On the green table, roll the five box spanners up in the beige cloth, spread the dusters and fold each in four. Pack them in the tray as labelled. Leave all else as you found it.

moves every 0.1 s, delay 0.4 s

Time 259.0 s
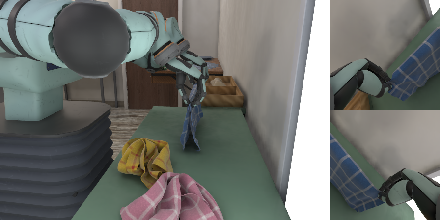C517 R516538401501600499599498486000t513536603i517547604m504548604e475499332 L526538458502600499403502523001t513466602i517453604m503452604e484526529

R517498500500499496500 L516498500499499496500
R516500500500499496500 L517500500500499497500
R516500500500500497500 L517499500500500497500
R517499499500500497500 L516499500499500497500
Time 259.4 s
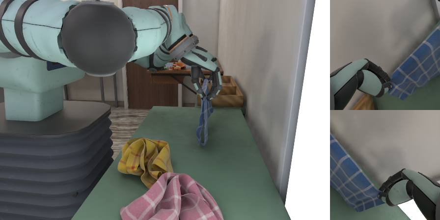C517 R526535402506600499599494488000t513536603i517547604m504548604e477499334 L535535459506600498403506522001t513466602i517453604m503452604e485526527

R517499500500499496500 L516499500499499497500
R516499500499499496500 L517499500499499496500
R515499500499500497500 L515499500499499496500
R509499500500500498500 L508499500
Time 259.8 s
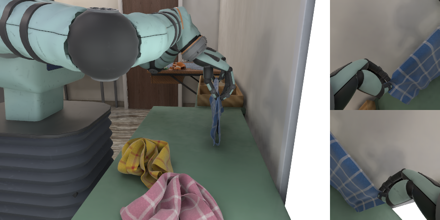C517 R533536402509600499599491488000t513536603i517547604m504548604e477501336 L542535459509600498403509522001t513466602i517453604m503452604e486527525

L502498500
L499498500
hold
hold
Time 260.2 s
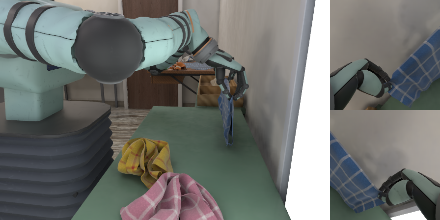C517 R540536402513599498599487489000t513536603i517547604m504548604e478502338 L549536460513599497403514520001t513465602i517453604m503452604e486528523

hold
hold
hold
hold
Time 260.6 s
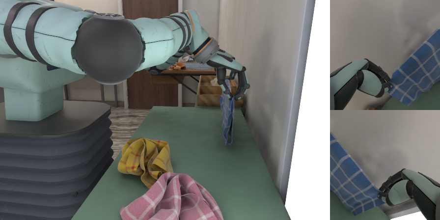C517 R540536402514599498598486489000t513536603i517547604m504548604e478502338 L549536460514599497403514520001t513465602i517453604m503452604e486528524

hold
hold
hold
hold
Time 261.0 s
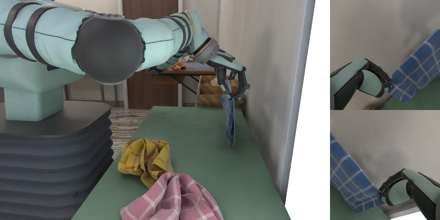C517 R540536402513599498598486489000t513536603i517547604m504548604e478502338 L549536460513599497403514520001t513465602i517453604m503452604e486528524

R492503500500500498500 L492502500500500498500
R486507501500500496500 L486507501500501496500
R484508501500500495500 L484508502499501495500
R483509502500500495500 L484509503499500495500
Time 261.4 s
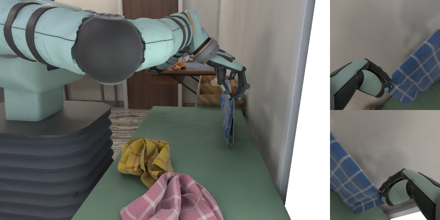C517 R540536402513599498598486489000t513536603i517547604m504548604e478502338 L549536460513599497403514520001t513465602i517453604m503452604e486528524

R482512502499500495500 L483512503499500496500
R482514502499500495500 L481515502499500495500
R481515502499500495500 L480516502499500495500
R480516503500500495500 L480515503499500495500
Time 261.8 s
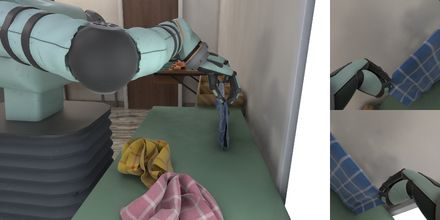C517 R533541403521598498597478490000t513536603i517547604m504548604e476507336 L542541461521598495405522520001t513465602i517453604m503452604e480533528

R480516503500500494500 L481515503499500494500
R481515503499500494500 L481515503499500494500
R480515503499500495500 L480515503499500495500
R480515503499500495500 L481516503499500495500
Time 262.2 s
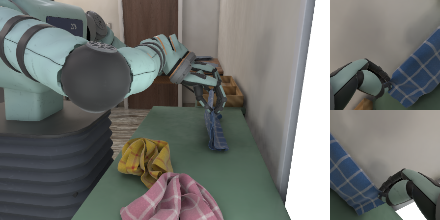C517 R525548404529596497595470490000t513536603i517547604m504547604e473514335 L534548462529595493407530520000t513465602i517453604m503452604e471539532

R481515502500500495500e493515501 L482515503499500495500
R482514502500500495500e493513501 L482514502499500495500
R482514502499500495500e492515503 L482514502499500495500
R482514503499500495500e491516503 L482514502499500495500
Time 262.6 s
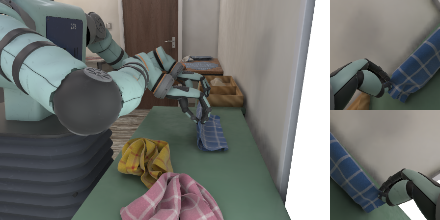C517 R518554406536593496593463490000t513536603i517547604m504547604e470522335 L527554463536593492409537520000t513465602i517453604m503452604e460544536

R482514502499500495500e491516503 L482514503499500495500
R483514502500500495500m500497499e491515503 L483513503499500495500
R487510502500500496500e493511502 L486510501500500496500
R491505501e495507502 L490505501
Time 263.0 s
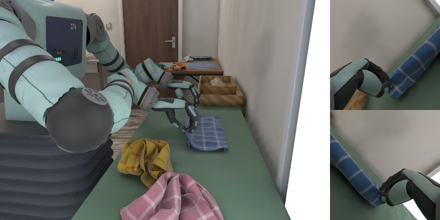C517 R510561407544590495589456491000t513536603i517547604m504547604e466529336 L520561464543590491412544519000t513465602i517453604m503452604e449546539

R492504500500500499500i500492497e496505501 L492503501500500499500
R493503500500500499500e497504501 L493503500
R495501500e499502501
L498499500
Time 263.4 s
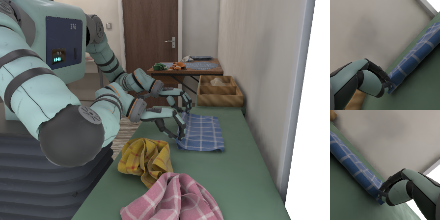C517 R505566408549587495587451491000t513536603i518547604m504547604e462535337 L514566465548587490415549519000t513465602i517453604m503452604e441547541

hold
hold
R499498500500500503500 L499499500500500503500
R497499500500500506500t501509497i499493498 L497499500501500506500
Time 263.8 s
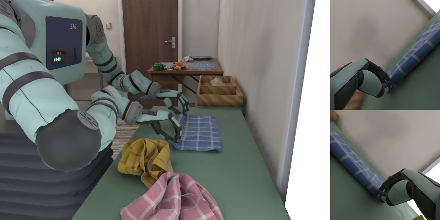C517 R503567408549587495586450491000t514536603i518547604m504546604e462536337 L512567465549587490415550519000t513465602i517453604m503452604e439548542

R496499500501500507500t500505498i499496499m499500500 L497499500502500507500t501494498i500505498m501502499
R497498500501500508500t499497500i499500500m499503501 L497499500502500508500t500503501i500499500m500498501
R497499500501500508500t499490501i500506500m500507501 L496499500501500508500t500509502i500494501m500495501
R496499500501500508500t499491502i500504501m500504502 L496499500501500507500t500509502
R497498500501501508500t500489502i500508501m500507501 L497498500502500507500t500510502i500492501m500493501
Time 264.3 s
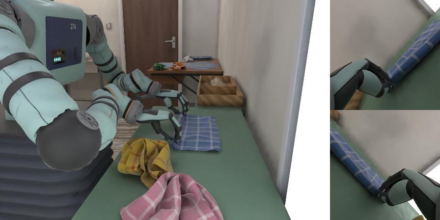C517 R502567408544590495589456491000t514536603i518547605m504546604e461536337 L512567466543590491412544519001t513465602i517453604m503452604e441548541

R497498501501501507500t500495500i500503500m500503500e502498501 L497498500502500508500t500504500i500497500m500498500
R495499501501500507500t500493500i500506500m500506500 L495499500502500507500t500506500i500495500m500495500
R494499501501499507500t500499500i500501500m500501500 L494499500502500507500t500501500i500499500m500499500
R493499501500500506500t500494500i500506500m500505500 L494499500501500507500t500506500i500495500m500494500
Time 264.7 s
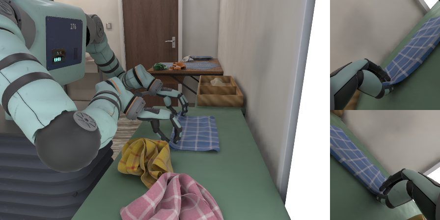C517 R501567408532595496594467490012t512528604i518552605m503552605e461536337 L510568466533594493408533520013t513473604i517447605m503447605e444548540

R494499501500500506500t500498500i500502500m500502500 L494499501501500506500t500502500i500498500m500498500
R494499501501500507500t500494500i500506500m500506500 L494499501502500506500t500506500i500494500m500494500
R494499500501500507500t500498500i500501500m500502500 L494498500502500506500t500502500i500498500m500498500
R494499500500500505500t500496500i500504500m500504500 L494498500501500505500t500504500i500496500m500496500
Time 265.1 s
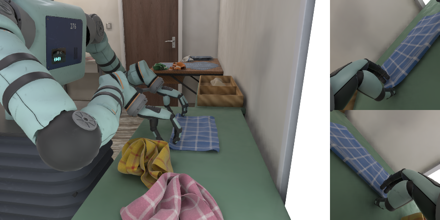C517 R498568409521598498597479489024t513521605i518557605m503557605e461536338 L508568466520598495404521521024t513479605i517442605m503442605e446548539

R495498500500500503500t500498500i500502500m500502500 L494499500500499503500t500502500i500498500m500499500
R495498500t500497500i500503500m500503500 L494499501501499502500t500503500i500498500m500498500
R496499500501500501500 L495499501501500502500i500499500
R497499500 L497498500
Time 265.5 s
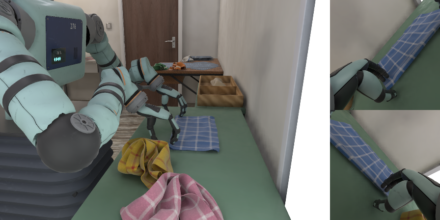C517 R496568409512599498599488490032t512517605i518561605m503562605e461537338 L505568466513599497403513521032t513483605i517438605m503438605e447549538

R499499500500500501500
hold
R499498500 L499499500
hold
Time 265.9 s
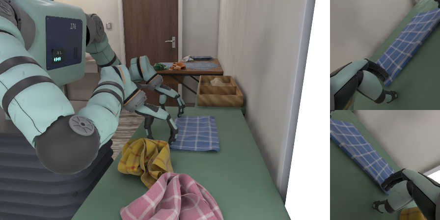C517 R494568409510600499599490489038t512514605i518564605m503565606e460538338 L503568467509600498403510521037t512486605i518436605m503436605e446549537

hold
R499489499500500501500e505497501 L499492499500502501500t500501500i500499500m500499500e508496501
R500480499e507495503 L499486499501503503500t500502500i500498500m500498500e514494501
R500477500500500502500e507496504 L500484500501503503500i500498500
R499477499500500502500e507495503 L500484499500505502500t500502500i500498500m500498500
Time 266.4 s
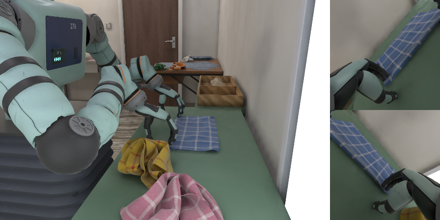C517 R494568410509600499599491489038t512514605i518565605m503565606e460538339 L503568467509600498403509521037t512486605i518436605m503436605e446549537

R501481495500497501500e504491495 L502489494500510502500
R503486490500494501500 L504495489501514501500t500502500i500498500m500498500
R503489487500493501500 L506497486501517500500
R503489486500493501500 L506497486500518500500t501502500i500498500m500498500
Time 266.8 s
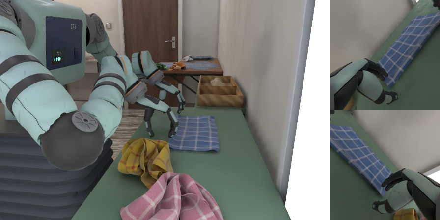C517 R495560409506600499599494489038t512514605i518565605m503565606e463536340 L503563467506600498403506525041t512487605i518434605m503434605e452546538

R504488487500493501500 L506497487500517501500
R504488488500493500500 L505498487500517501500t500502500i500498500
R503489487500493500500 L505498487500518500500i500499500m500499500
R503489487500493501500 L506497487500518500500i500498500m500498500
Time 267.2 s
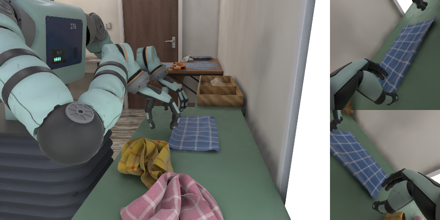C517 R496554404504600500600496500038t512514605i518565605m503565606e462530333 L506561461504600499413504549045t512489605i518432605m503432605e458542539

R504488488500493501500 L506497487500517500500t500501500i500499500
R504488488500493501500 L505497487500517500500t500502500i500498500
R503489487500493500500 L505497487500517500500i500499500e514497491
R503489487500493500500 L506497487501517500500t500502500i500498500m500498500e515498489
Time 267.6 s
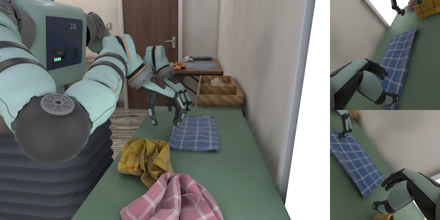C517 R498550399504600500599496509038t512514605i518565605m503565606e459525325 L508561456503600498427503569048t513491605i518430605m503431605e464539538

R504489487500493501500 L505497487501518501500i500499500
R504489487500493501500 L505497487500518501500t500502500i500499500
R503489488500493500500 L506497487500517500500t500501500i500499500
R503488488500493500500 L506497487500517500500t500502500i500498500m500499500
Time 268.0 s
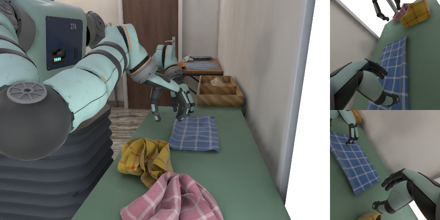C517 R500545394503600500598497520038t512514605i518565605m503565606e455521319 L511560451502600499448502585051t513493605i518429605m503429605e470537534

R503488488500493501500 L505498487500517500500t500501500
R504489488500493501500 L505498487500517500500t500502500m500498500
R504489487500493501500 L505497487501517501500i500499500
R503489488500493500500 L505498488501517501500
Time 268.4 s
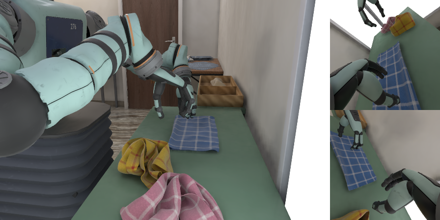C517 R502541388502600500595498531038t512514605i518565605m503565606e451516313 L514560445501600499473501596054t512494605i518427605m503427605e478535529

R502492488500494500500 L504504490500513500500
R500495489500494500500 L503509492500508499500
R500495489499495500500 L502511493500506499500
R500495489499495500500 L502512494500506500500
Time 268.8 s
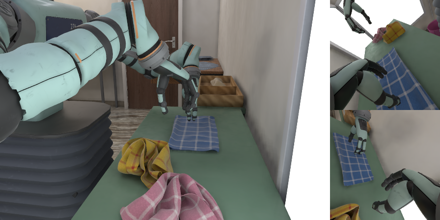C517 R504536382501600500590499543038t512514605i518565605m503565606e448513310 L517559438499600500503500600057t512496605i518426605m503426605e485532522

R500497492500496500500 L501510497e498508490
R501499494500497500500 L500507499
R501499495500498500500 L499506500
R501498495500498500500 L499505501
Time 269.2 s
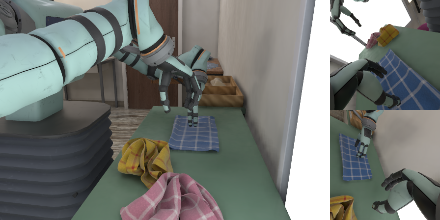C517 R505534377500600500587500549038t512514605i518565605m503565606e444511307 L519564435500600500514500599058t512496605i518426605m503426605e486534516

R500498497 L499503501
hold
hold
hold
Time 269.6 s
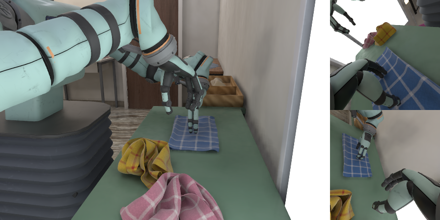C517 R506534374500600500585500553038t512514605i518565605m503565606e442511306 L519568434499600500516500599058t512496605i518426605m503426605e484537515

hold
L499498501
R499498502
L499498501
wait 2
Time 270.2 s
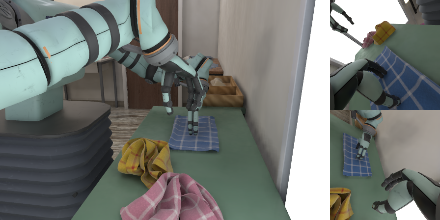C517 R506534373500600500584500554038t512514605i518565605m503565606e441511306 L519568434499600500515500599058t512496605i518426605m503426605e484537515

L499497499
L499496498500501499500
L499498498
L499500498
L499500499
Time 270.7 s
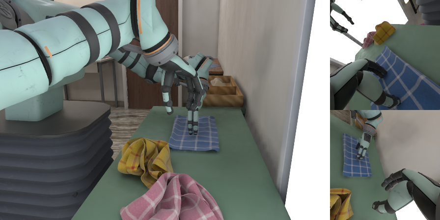C517 R506534374500600500584500554038t512514605i518565605m503565606e442511306 L519568434500600500515500599058t512496605i518426605m503426605e484537515

hold
hold
L499500500
L499501500
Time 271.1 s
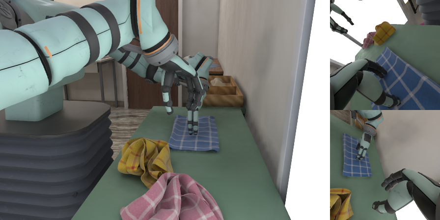C517 R506534374500600500584500554038t512514605i518565605m503565606e442511306 L519568433500600500516500599058t512496605i518426605m503426605e485537514

L499501501
L499502501
L499502501
L499502501
L499503501t500497500i500502500m501501500
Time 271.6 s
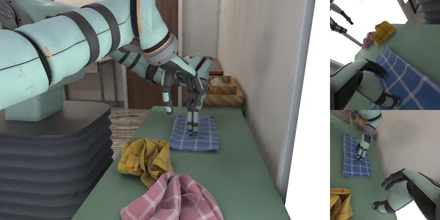C517 R506534374500600500584500554038t512514605i518565605m503565606e442511306 L519569433500600500516500599058t512496605i518426605m503426605e484537514

Lt501488500i500508500m501504500
L499502501t501478498i500513499m501507499
Lt502477497i500514499m500508499
Lt502480496i500513498m500509499
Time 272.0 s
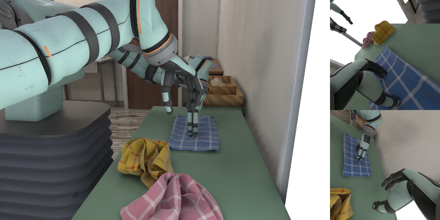C517 R506534374500600500584500554038t512514605i518565605m503565606e442511306 L519569433500600500516500599058t512496605i518426605m503426605e484537514

L500502500t501491498m500508500
Lt500499500i500504500m500505500
L499501501t499508502i500497501m500499501
Lt499515503i500490502m500494502
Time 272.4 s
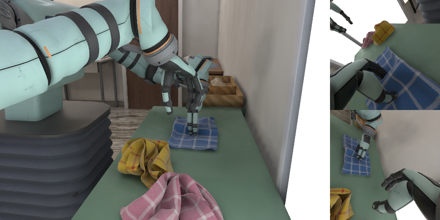C517 R506534374500600500584500554038t512514605i518565605m503565606e442511306 L519569433500600500516500599029t513477603i518438605m504433604e484537514

Lt499516502i500489501m500492501
Lt499515501i500489501m500492501
Lt500512501i500491501
Lt500510500i500493500m500496501
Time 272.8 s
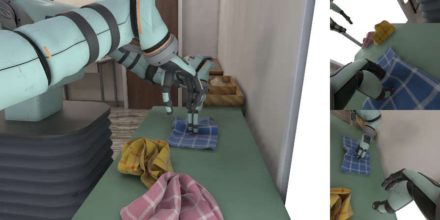C517 R506534374500600500584500554038t512514605i518565605m503565606e442511306 L519570433500600500516500599023t513476603i518442604m504438604e484538514

hold
Lt500496500i500501500m500499500
Lt501483499i500510500m500504500
Lt502471495i500518498m500508499
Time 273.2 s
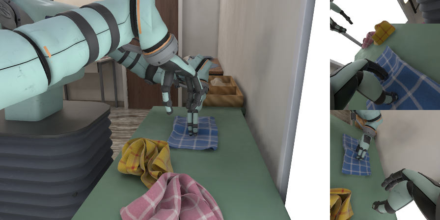C517 R506534374500600500584500554038t512514605i518565605m503565606e442511306 L519569433500600500516500599048t513492605i518431605m504431605e484537514

Lt503465490i500522495m500511498
Li500518496m500511498
L499501501t500493498i500508498
L499501501t499504503i500502500m500503501
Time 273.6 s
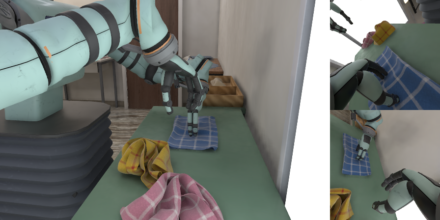C517 R506534374500600500584500554038t512514605i518565605m503565606e442511306 L519569433500600500516500599031t513480604i518437605m504434605e484537514

L499502501t499507504i500501501
Lt499507504i500499502m500500502
hold
Lt500505502i500497501m500499501
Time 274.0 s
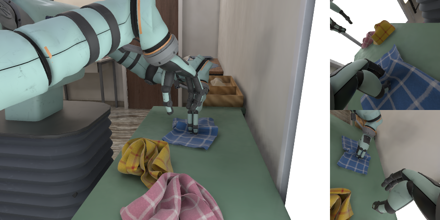C517 R506534374500600500584500554038t512514605i518565605m503565606e442511306 L519570432500600500516500599004t514463599i518449603m504444603e484538514

Lt500508501i500493501m500496501
Lt500513502i500489502m500493502
Lt499514502i500489502
Lt499514501i500489501m500493501
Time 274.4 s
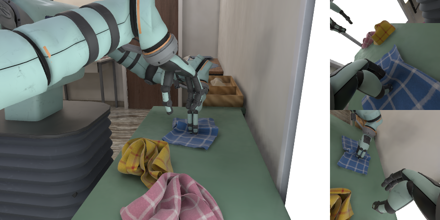C517 R506534374500600500584500554038t512514605i518565605m503565606e442511306 L519570432500600500516500599009t513469603i518449604m504445604e484538514

Lt500512501i500490501m500493501
L499503501t500510501i500492501
Lt500508501i500493501m500495501
L500503501t500497500i501500500m500500501
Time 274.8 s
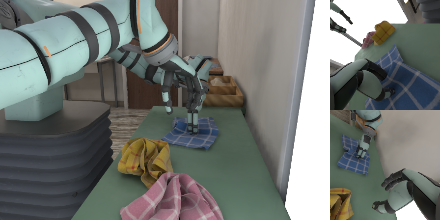C517 R506534374500600500584500554038t512514605i518565605m503565606e442511306 L519569432500600500516500599026t513479604i518441605m504440605e484538514

L500502501t501487498i500506499m500504499
Lt502478495i500513497m500507498
Lt503473492i499517496m500509498
Lt502477491i499515495m500509498
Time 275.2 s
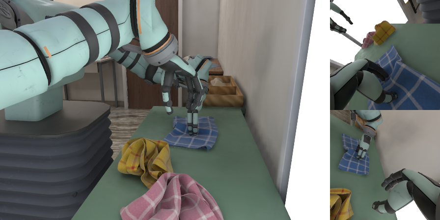C517 R506534374500600500584500554038t512514605i518565605m503565606e442511306 L519569432500600500516500599035t513485604i518437605m504437605e484537514

L499501501t501489496i500508498
L498501501t500498501i500504500m500502501
L499502500t500502502i500502501m500500501
Lt499503502i500501501m500500501
